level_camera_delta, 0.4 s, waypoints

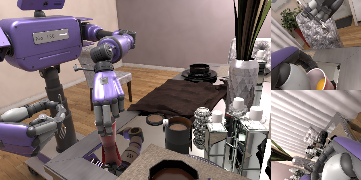R -283 282 611, 60 -10 80, 78 28 -55, 0, tips 28 68 196, 32 92 198, 11 79 111, -17 75 98, -39 73 89. L -175 469 777, 0 100 0, -16 0 99, 86, tips 27 -25 218, 42 -137 220, 10 -139 220, -17 -75 99, -39 -73 90. Camera 568, -3 37 93, 100 8 0

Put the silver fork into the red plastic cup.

R500500500t500505499i501495497m500500500r500500500l501500500 L500500500500500500522t499511500i500488500m500489500r500506513l502506510
